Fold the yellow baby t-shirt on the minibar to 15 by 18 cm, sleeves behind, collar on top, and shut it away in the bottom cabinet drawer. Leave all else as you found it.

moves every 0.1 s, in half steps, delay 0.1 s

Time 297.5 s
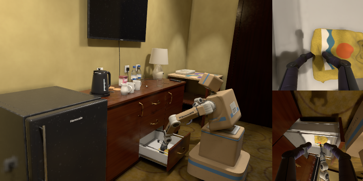C513 R650719824449582474570522432033t500475646i500525647e735662864 L572778747481593532562486577022t500519646i500481647e590666693

Lt500494500i500506500
Lt500494500i500506500
Lt500494500i500506500
Lt500494500i500506500
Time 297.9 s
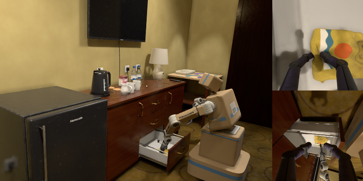C513 R650719824449582474570522432033t500475646i500525647e735662864 L572778747481593532562486577010t500513647i500487647e590666693

Lt500493499i500506499
Lt500493499i500507499
Lt500495499i500507499
Lt500492496i500511495
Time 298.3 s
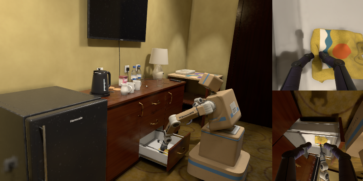C513 R650719824449582474570522432033t500475646i500525647e735662864 L572778747481593532562486577003t500509648i500490648e590666693

Lt500480489i500528484
Lt500470481i500540472
Lt500467480i500543469
hold
Lt500468480
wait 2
L500486500500498500500
L502474501500496500500
L503462505499494502500
